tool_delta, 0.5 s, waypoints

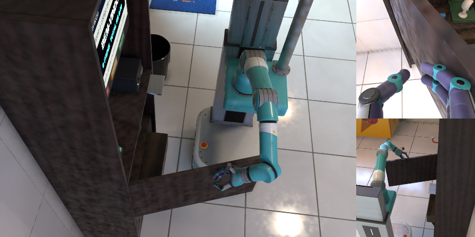R 177 1377 625, -77 63 10, 17 5 98, 13, tips 0 -15 122, 10 13 123, -10 13 123. Camera 2234, 2 83 56, 100 -2 0

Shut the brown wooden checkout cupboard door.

R522567526488499505501t500500500i500500500m500500500
